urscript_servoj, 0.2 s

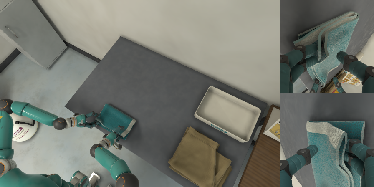R joints 128 51 -114 121 42 -67 -62, 561 -93 50, 70 -1 -72, -72 1 -70, 33, tips 0 -25 145, 12 25 146, -12 25 146. L joints 103 72 -94 127 -153 40 102, 543 88 50, 62 -46 -64, 72 1 69, 32, tips 0 25 145, 12 -24 146, -12 -25 146. Torso joints 395. Base. Camera 499 -410 1170, 28 29 -92, 53 -84 -10
servoj([2.2365, 0.8860, -1.9970, 2.1166, 0.7338, -1.1765, -1.0745]) # right
rq_move(189) # right
set_thumb([0.000, -0.025, 0.145]) # right
set_index([0.012, 0.025, 0.146]) # right
set_middle([-0.012, 0.025, 0.146]) # right
servoj([1.7978, 1.2635, -1.6330, 2.2102, -2.6688, 0.6971, 1.7737]) # left
rq_move(189) # left
set_thumb([0.000, 0.025, 0.145]) # left
set_index([0.012, -0.024, 0.146]) # left
set_middle([-0.012, -0.025, 0.146]) # left
set_torso([0.395])
set_base([0.000, 0.000, 0.0000])

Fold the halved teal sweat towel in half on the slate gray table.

servoj([2.2377, 0.8879, -1.9966, 2.1154, 0.7357, -1.1745, -1.0776]) # right
rq_move(190) # right
set_index([0.012, 0.025, 0.147]) # right
servoj([1.8004, 1.2656, -1.6337, 2.2090, -2.6642, 0.6944, 1.7706]) # left
rq_move(190) # left
set_index([0.012, -0.025, 0.146]) # left
